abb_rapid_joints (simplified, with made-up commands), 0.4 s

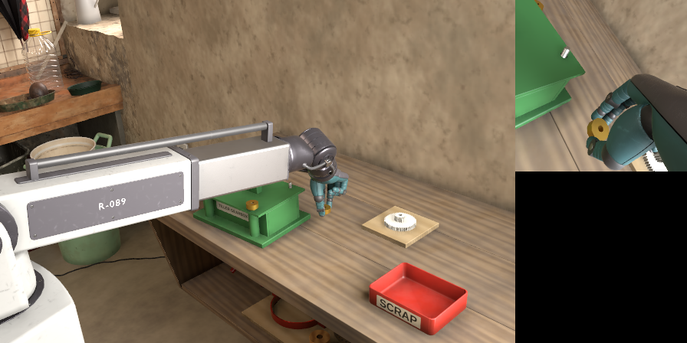R joints 16 82 189 25 -53 -43, 788 -134 67, 0 1 -100, 96 29 0, 21, tips 14 29 121, 23 65 123, 6 66 123, -8 29 64, -17 31 56. Torso joints 659. Base. Camera -258 -791 743, 70 57 -42, 60 -79 -7
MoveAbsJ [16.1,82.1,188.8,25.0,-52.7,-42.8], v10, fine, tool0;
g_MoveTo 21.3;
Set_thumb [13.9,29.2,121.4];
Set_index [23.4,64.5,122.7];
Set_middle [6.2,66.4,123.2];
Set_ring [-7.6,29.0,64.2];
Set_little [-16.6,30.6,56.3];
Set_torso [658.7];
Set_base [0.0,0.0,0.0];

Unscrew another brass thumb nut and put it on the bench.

MoveAbsJ [13.0,77.4,176.6,5.7,-40.7,-9.2], v200, fine, tool0;
g_MoveTo 6.1;
Set_thumb [14.7,42.3,117.5];
Set_index [23.0,60.5,121.3];
Set_middle [5.9,56.7,120.2];
Set_ring [-7.9,29.3,62.3];
Set_little [-16.0,30.6,57.1];
Set_base [-0.1,0.0,0.0];
